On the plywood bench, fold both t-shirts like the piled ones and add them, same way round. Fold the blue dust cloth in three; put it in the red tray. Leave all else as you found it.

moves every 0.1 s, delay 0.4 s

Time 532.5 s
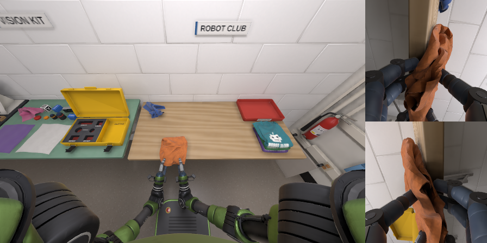C552 R502714326484512598500599488016t500483646i512517647m488517647e560660242 L475714326518512598500401512016t500517646i512483647m488484647e438657224 E500552

Rt500506500i500494500m500495500 Lt500493499i500506500m500507499
Rt500507499i500494499m500494499 Lt500492499i500506500m500508499
Rt500503499i500493499m500493499 Lt500497498i500507499m500509498
Ri500492499m500493499 Li500508499m500504498
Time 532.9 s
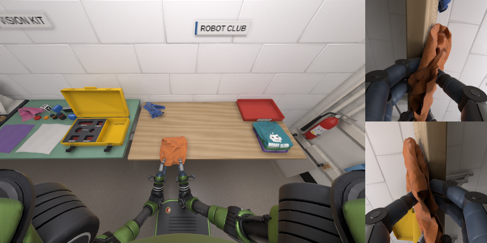C552 R502713326484512598500599488007t500488646i512512647m488512647e561660241 L475713326518512598499401512004t500510646i512489647m488490648e438657223 E500552

Ri500497499m500492499 Li500509499
Rm500492499 Lt500491497i500505498m500507497
Rt500507497i500495498m500496498 Lt500485494i500509495m500512495
Rt500513495i500490496m500492496 Lt500479490i500513492m500517493
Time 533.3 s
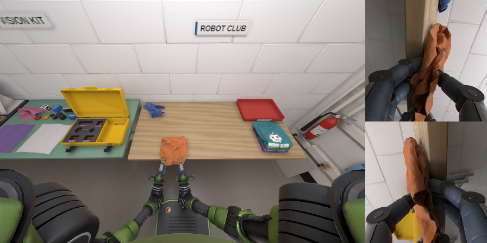C552 R502713326484512598500599488004t500488648i512509648m488509648e561660241 L475713326518512598500401512002t500512647i512492648m488493649e438657223 E500552

Rt500519491i500485494m500488493 Lt500478489i500515492m500518492
Rt500523489i500482492m500484492 Lm500517492
Rt500522489
hold
hold
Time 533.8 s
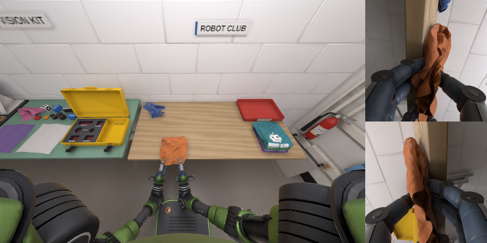C552 R502713326484512598500599488003t500487647i512509648m488507648e561660241 L475713326518512598500401512000t500510647i512494648m488493648e438657223 E500552

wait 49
R500494500499500501500 L500494499
R500487500498499501500 L500487499499499500500
R500478500496499500500 L500477500496499500500
R501471500494499500500 L500470500494499500500
R502466502492500499500 L501466502491499500500
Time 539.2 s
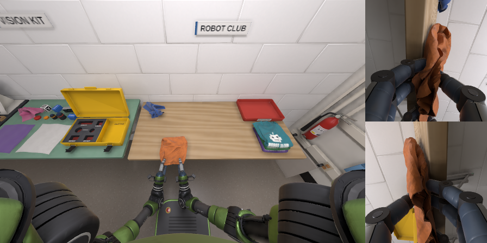C552 R502713326484512598499599488002t500488647i512508648m488507647e562660241 L475713326518512598499401512000t500509646i512494647m488494648e437657223 E500552

R502465504489501499500 L502466504489499500500
R503467506488501499500 L503467506488498501500
R503469507487502499500 L503469507487498501500
R503469508486502499500 L504469508486498501500
